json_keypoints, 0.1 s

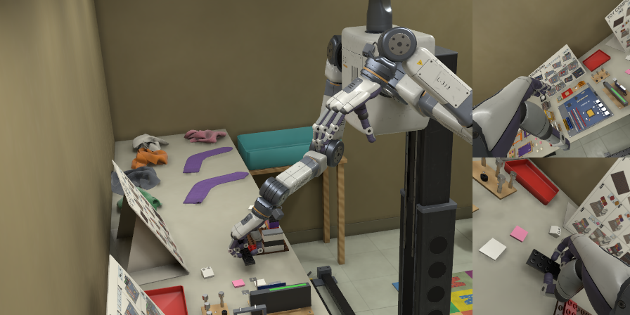R 470 -9 35, 0 0 -100, 100 5 0, 16, tips 17 25 107, 18 66 109, 6 44 63, -10 42 56, -22 41 51. L 311 450 537, 0 0 -100, -100 0 0, 96, tips 15 12 123, 21 -106 124, 4 -106 125, -13 -107 122, -28 -104 102. Base. Camera 715 1605 948, -14 -93 -34, -98 17 -7
{"right": {"points": [470.6, -9.0, 155.0, 452.7, -9.6, 35.0, 488.3, -7.9, 35.0], "thumb": [17.3, 24.7, 107.4], "index": [17.6, 66.4, 108.6], "middle": [6.3, 44.2, 63.4], "ring": [-10.3, 41.9, 56.4], "little": [-21.8, 41.4, 51.4]}, "left": {"points": [311.0, 450.4, 657.0, 253.0, 450.5, 536.9, 369.0, 450.4, 537.0], "thumb": [15.0, 12.0, 123.1], "index": [21.1, -105.7, 124.2], "middle": [4.0, -106.2, 125.3], "ring": [-12.6, -106.9, 121.5], "little": [-28.1, -104.4, 102.2]}, "base": [0.0, 0.0, 0.000]}

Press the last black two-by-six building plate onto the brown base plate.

{"right": {"points": [490.4, -63.7, 158.8, 480.1, -63.8, 38.8, 500.5, -63.1, 38.8], "thumb": [17.7, 34.2, 103.6], "index": [19.2, 55.8, 104.1], "middle": [6.4, 44.2, 63.4], "ring": [-10.4, 42.4, 55.9], "little": [-21.6, 41.8, 51.0]}, "left": {"points": [310.5, 450.5, 656.9, 252.6, 450.6, 536.9, 368.6, 450.6, 537.0]}, "base": [0.0, -0.2, 0.000]}
